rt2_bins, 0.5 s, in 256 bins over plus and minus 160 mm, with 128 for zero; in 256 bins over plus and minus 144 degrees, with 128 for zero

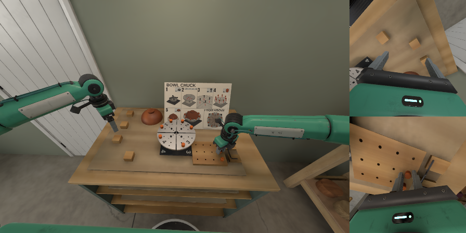R 497 -231 48, 1 0 -100, 48 -88 0, 25. L 546 341 186, -1 0 -100, 70 71 0, 104. Base. Camera 139 3 605, 75 3 -66, 3 -100 0

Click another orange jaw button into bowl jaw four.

0 128 128 137 128 128 128 255 128 128 128 128 128 128 13 128 128 128
